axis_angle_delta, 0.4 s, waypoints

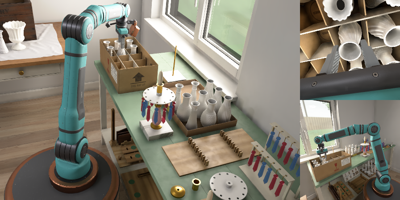R 581 460 166, 0 0 -100, 18 98 0, 42. Base. Camera -269 -1169 962, 47 69 -55, 85 -53 6

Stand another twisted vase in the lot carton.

position: -0.1 0.0 -2.0; rotation: 0.49 -0.86 -0.15 0.1; gripper: 5.3
